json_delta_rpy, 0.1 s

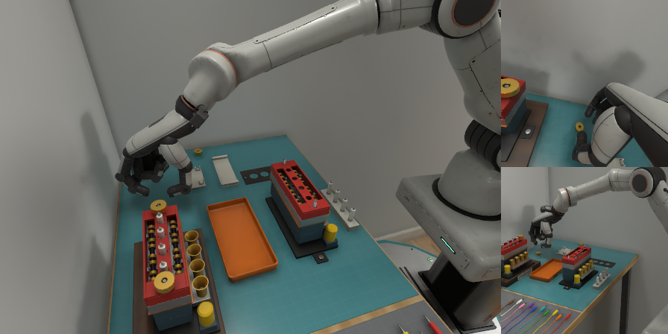R 834 -31 46, 3 17 -98, 98 -18 0, 21, tips 24 37 155, 24 96 156, 9 62 106, -14 57 94, -30 56 85. Base. Camera 713 451 462, -13 -80 -59, -99 15 1

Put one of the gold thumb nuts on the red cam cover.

{"arm": {"position": {"x": 2.9, "y": -0.7, "z": -4.2}, "rotation": {"roll": 0.0, "pitch": -0.1, "yaw": -0.2}}}
